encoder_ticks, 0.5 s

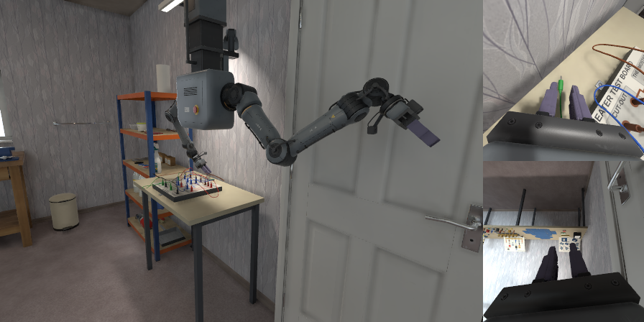R joints -8 45 78 91 -10 -85 18, 122 -934 1287, -6 -77 -63, 98 7 -18, 25. L joints 17 77 -76 72 -6 42 -141, 335 515 866, 39 -59 -71, -83 -55 1, 26. Torso joints 577. Base. Camera -686 -1102 1355, 63 75 -20, 77 -64 2
1952,2562,2937,3083,1934,1080,2249,25,2247,2930,1188,2867,1983,2524,439,26,577,0,0,2048

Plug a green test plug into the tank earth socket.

1953,2562,2937,3083,1934,1080,2248,25,2316,2763,1131,2613,1942,2719,332,29,577,0,0,2048
